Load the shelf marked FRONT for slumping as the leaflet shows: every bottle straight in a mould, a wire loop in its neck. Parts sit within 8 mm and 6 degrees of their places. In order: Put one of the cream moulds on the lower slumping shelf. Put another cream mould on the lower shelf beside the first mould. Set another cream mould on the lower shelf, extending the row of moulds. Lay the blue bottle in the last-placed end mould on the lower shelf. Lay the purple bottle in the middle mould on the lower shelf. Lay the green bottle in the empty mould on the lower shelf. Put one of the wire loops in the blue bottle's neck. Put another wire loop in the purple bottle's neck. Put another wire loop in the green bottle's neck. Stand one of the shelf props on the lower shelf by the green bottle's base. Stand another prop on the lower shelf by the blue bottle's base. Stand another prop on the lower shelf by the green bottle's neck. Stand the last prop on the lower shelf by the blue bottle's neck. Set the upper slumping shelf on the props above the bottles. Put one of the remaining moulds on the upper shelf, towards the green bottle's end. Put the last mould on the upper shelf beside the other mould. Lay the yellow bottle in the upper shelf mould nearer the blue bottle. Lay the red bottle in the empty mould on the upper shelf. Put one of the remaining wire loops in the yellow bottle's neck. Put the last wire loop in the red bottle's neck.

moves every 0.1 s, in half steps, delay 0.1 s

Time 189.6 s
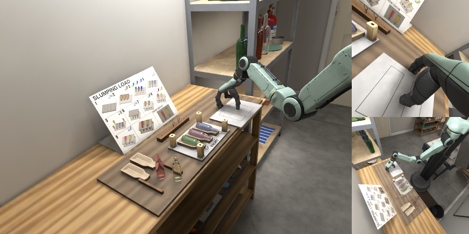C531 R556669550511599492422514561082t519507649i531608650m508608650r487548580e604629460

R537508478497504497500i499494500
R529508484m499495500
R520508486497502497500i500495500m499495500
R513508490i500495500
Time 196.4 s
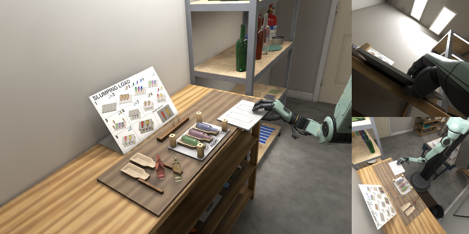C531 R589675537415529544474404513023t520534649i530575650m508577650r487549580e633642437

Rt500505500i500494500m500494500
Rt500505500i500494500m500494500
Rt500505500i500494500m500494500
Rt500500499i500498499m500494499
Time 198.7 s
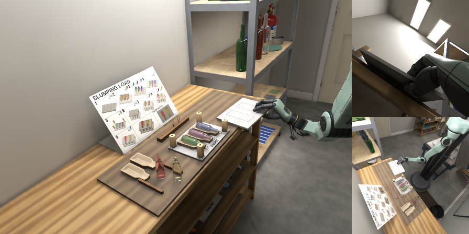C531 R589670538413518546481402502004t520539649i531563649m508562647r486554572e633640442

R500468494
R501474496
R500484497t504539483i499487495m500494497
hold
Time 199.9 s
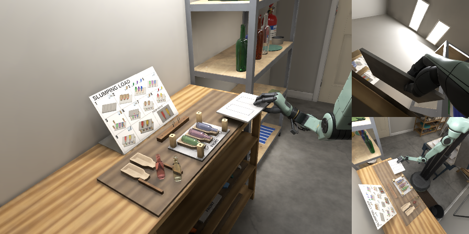C531 R589661538413517546482402501004t521538649i530562649m508561648r486555572e632640438

R499448493e509450530
R497456494e511446537
R497460494e511446540
R499456496e511446537
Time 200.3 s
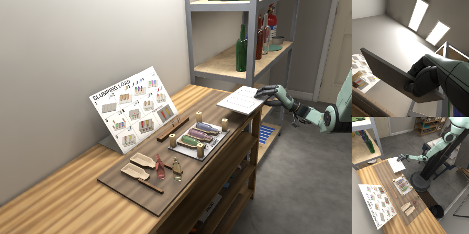C531 R589651537413517546482402501004t520539649i530562649m508562647r486555572e632631437

R499458496e511446540
R499462496e510444543
R500472494e513444548
R500486494501500504500e512460550
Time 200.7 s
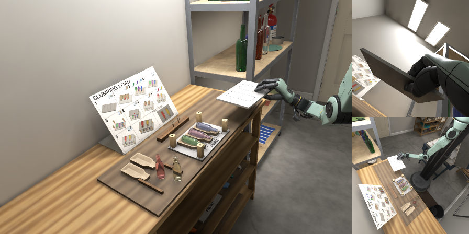C531 R589643538413517546482402501004t520539649i530563649m508562648r486555572e632622437

Re512478544
hold
Rt502540482i498488495m500496498
R497494494
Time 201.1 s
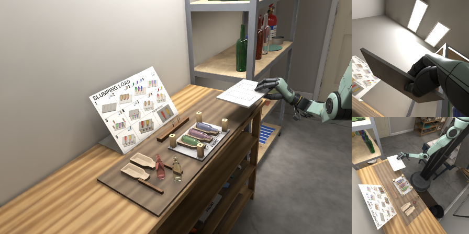C531 R589643538413516546482402501004t520539649i530562649m508562647r486555572e632619439

R496494493
R486494486
R472496477500498503500
R460496467500496503500
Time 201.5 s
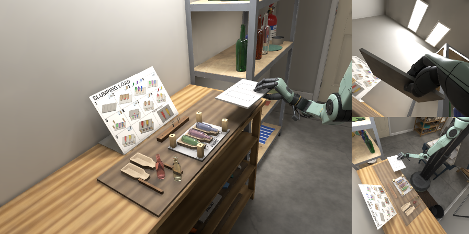C531 R587642536413516546482402501004t520539649i530562649m508562648r486555572e632620437

R448494458
R436494451501496504500
R428494445
R426494443500496506500
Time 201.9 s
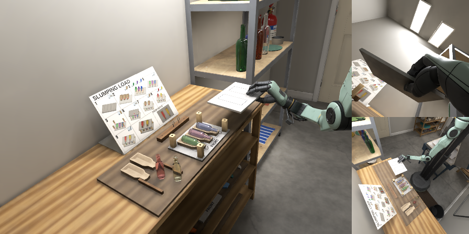C531 R574642527411517543482402500004t520539649i530562649m508562648r486555572e628623428

R425494442500494506500
R423494443501494504500
R423494443500494503500
R425496442
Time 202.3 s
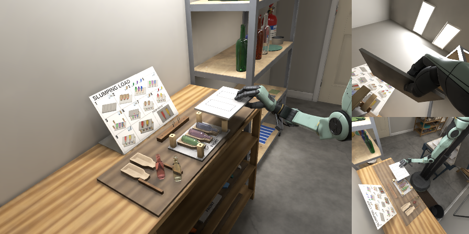C531 R558641514410516540482402500004t520539649i531562649m508562648r486555572e625625417

R425498442501496504500t501541481i497489495m499497499
R423502443501494504500
R425504445500494506500
R429510446500496506500
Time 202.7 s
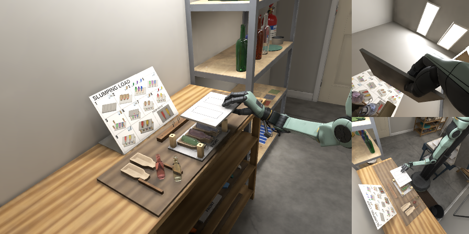C531 R541642502408517537482402499004t520539649i530563649m507562648r486555572e625625410

R434516452501496504500
R446522461500496503500
R460524470500496503500
R476524481
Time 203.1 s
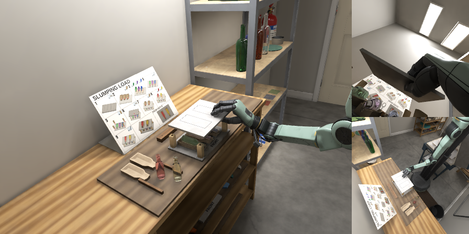C531 R528647492407516534482402499004t520539649i530563649m507562648r486555572e624625409

R487520490
R494514494
R499506496
R500500497
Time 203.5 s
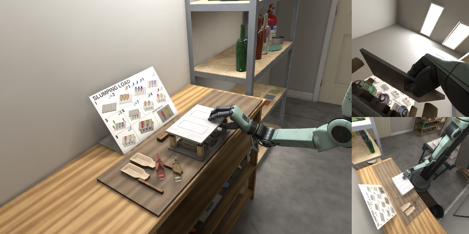C531 R526651490407516534482402499004t520539649i530563649m507562648r486555572e622625412

hold
hold
hold
hold
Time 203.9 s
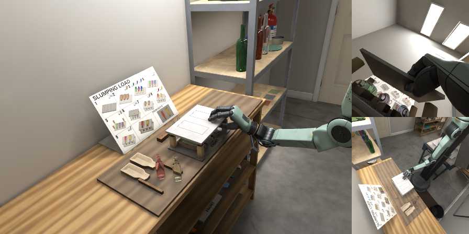C531 R526651490407516533482402499004t520539649i530563649m507562648r486555572e622625412

hold
hold
R500506497499500504500
R499514499497500503500t501541481m500498500
R499516499496500501500
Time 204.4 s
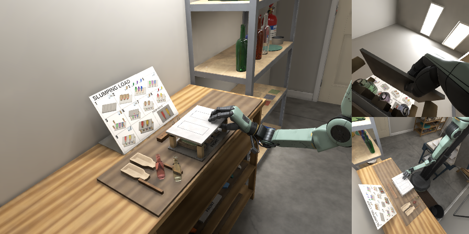C531 R526653490407516533482402499004t520539649i530563649m507562648r486555572e622625413

R499514499
R500510497
R500506497
R500506497
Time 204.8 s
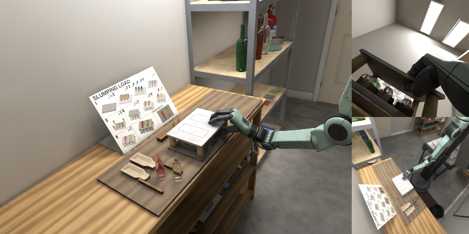C531 R526656491407518533482402501004t519539649i530563649m507563649r486555572e621625414

R499504496
R499502496
hold
R497502497499500504500
hold
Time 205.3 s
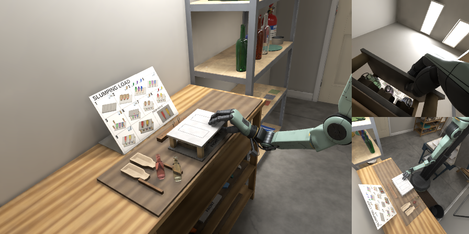C531 R526657491407518533482402501004t519540649i530563649m507563649r486555572e620625415

hold
R499498499
hold
Ri498489495m500496498
hold
R500498497500500503500
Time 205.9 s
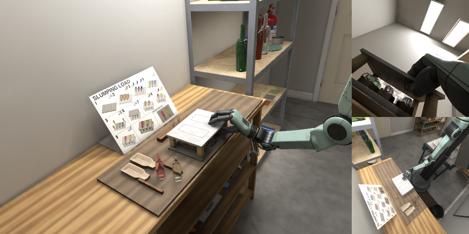C531 R526657491407518533482402501004t519540649i530563649m507563649r486555572e621625415

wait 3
R500498497
hold
Rt501541480i498489496m500497499
hold
hold
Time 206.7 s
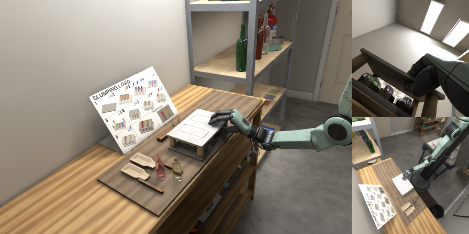C531 R526657491407518533481402501004t519540649i530563649m508563649r486555571e621625415

R499500496500500500500t499524491i499494497m500498499r500499499
Rt500502500i500499500m500499500r500500501
Rt500499500i500500499m500501500r500501500
Ri500501500r500501500
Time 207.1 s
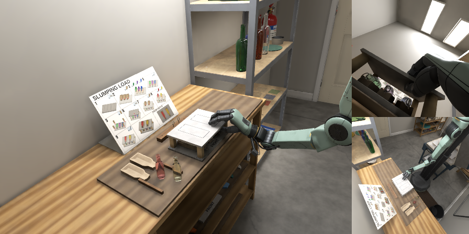C531 R526656491407519533481402501007t520538649i530564650m508564649r486555572e621625414

Rt500500499m500501500
Ri500502500m500502500r500499500
R499502499t500497499i500504500m500505500
Rt500495499i500510500m500511500r500497503
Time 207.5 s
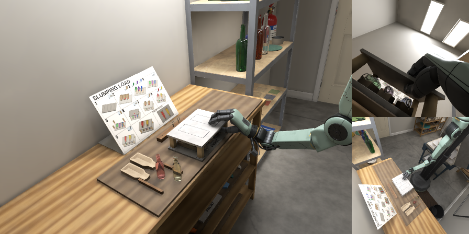C531 R526656490407518533481402501010t520536649i530566649m508565649r486555572e621625415

Rt500492500i500513501m500513501r501495505
Rt500494500i501512501m500512501r501496505
Rt500498501r500497505
Rt500501500r500498504
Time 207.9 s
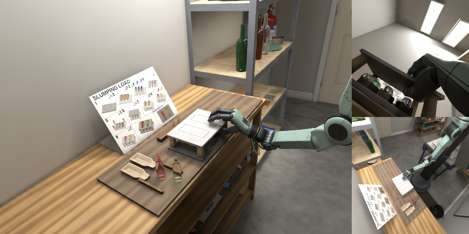C531 R526656491407518533481402501031t519529648i530579650m508579650r487550577e621625415

hold
Ri500501500m500501500r500498502
R499502496
R504500493
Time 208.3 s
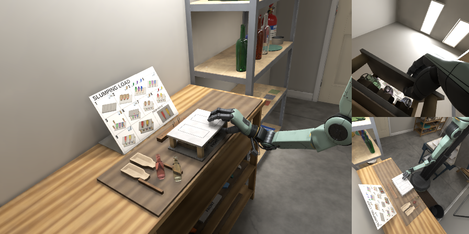C531 R526656491407518533481402501032t519530648i531581650m508582650r486548580e621625414

R517500486
R536500477500500503500
R547502471r500501499
R546502473
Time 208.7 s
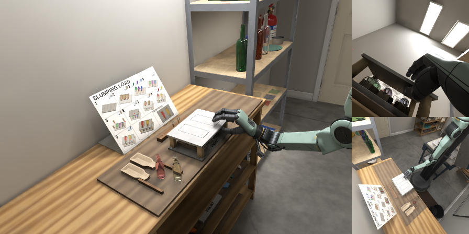C531 R533656487407518533482402501032t519530648i531582650m508582650r486547581e624625410

R537500478
R523502483
R513504490
R507502493
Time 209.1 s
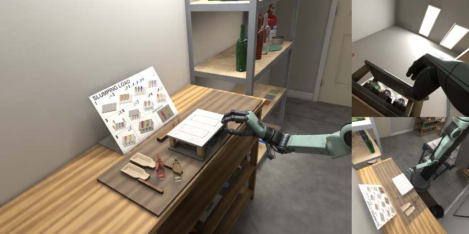C531 R540656483407517533482402501032t519530648i531582650m508582650r486548580e628625403

R503500494
hold
R497502497
hold
hold
